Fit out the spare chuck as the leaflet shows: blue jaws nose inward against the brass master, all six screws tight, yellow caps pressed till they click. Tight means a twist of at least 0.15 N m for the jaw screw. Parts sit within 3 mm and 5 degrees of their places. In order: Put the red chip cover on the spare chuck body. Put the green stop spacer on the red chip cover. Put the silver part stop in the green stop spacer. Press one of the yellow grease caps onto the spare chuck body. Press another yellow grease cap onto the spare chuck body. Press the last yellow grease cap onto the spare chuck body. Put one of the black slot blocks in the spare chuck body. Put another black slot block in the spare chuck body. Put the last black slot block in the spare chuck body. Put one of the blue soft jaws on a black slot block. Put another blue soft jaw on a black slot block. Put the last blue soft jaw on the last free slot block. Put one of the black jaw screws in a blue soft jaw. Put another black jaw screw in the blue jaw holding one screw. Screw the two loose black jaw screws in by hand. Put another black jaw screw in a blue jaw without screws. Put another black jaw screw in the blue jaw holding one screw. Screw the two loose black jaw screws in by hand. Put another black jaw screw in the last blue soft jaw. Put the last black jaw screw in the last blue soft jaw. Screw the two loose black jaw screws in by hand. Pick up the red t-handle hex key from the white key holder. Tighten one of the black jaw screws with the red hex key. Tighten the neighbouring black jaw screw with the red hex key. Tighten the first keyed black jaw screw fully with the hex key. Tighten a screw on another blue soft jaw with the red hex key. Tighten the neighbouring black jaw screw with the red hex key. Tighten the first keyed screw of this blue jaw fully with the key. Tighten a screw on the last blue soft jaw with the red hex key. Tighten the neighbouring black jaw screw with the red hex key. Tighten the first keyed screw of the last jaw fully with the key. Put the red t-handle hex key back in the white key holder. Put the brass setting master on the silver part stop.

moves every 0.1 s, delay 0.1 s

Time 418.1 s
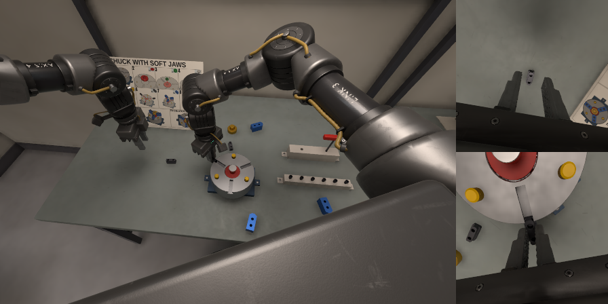C556 R481653348503600498441500419011e533554349 L420638354500600500500500600030e395540305 E483556

R501499499501500502500
hold
hold
R506500495
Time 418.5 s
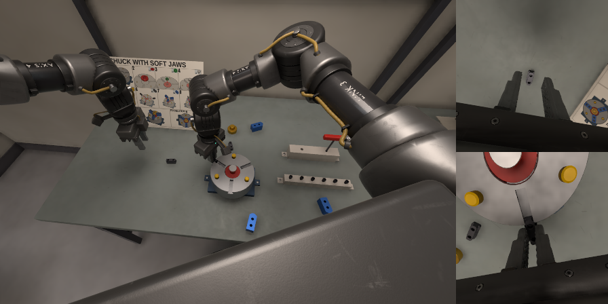C556 R482653348500600500441500419011e535554350 L420638354500600500500500600030e395540305 E483556

R512499491
R516499488e513497503
R516499488e511497503
R513499490e510497502
